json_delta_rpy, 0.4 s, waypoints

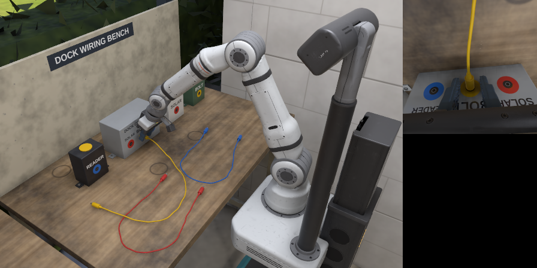R 630 89 939, 43 2 -90, -4 100 1, 32. Camera -219 873 1761, 48 -65 -58, -81 -59 -1

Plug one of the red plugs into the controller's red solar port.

{"arm": {"position": {"x": -27.2, "y": 10.5, "z": 30.1}, "rotation": {"roll": 0.0, "pitch": 0.2, "yaw": -12.9}, "grip": 0.32}}
